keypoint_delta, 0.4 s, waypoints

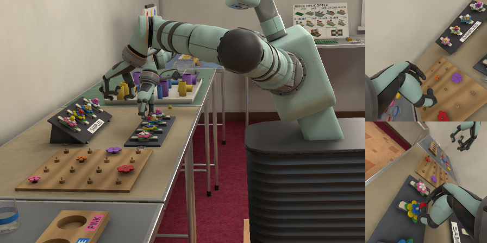R -129 400 1439, 0 100 0, -40 0 -92, 4, tips 15 27 91, 15 49 92, 5 38 53. L -178 281 1198, 0 100 0, 99 0 -15, 16, tips 14 -20 91, 14 -59 91, 6 -36 63. Base. Camera 453, -1 28 96, 100 4 0

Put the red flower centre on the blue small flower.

R497511506504500486508499495t500508497i501493496m500500501 L500500500504500499495500501t500500500i500500500m500500500 B500500500
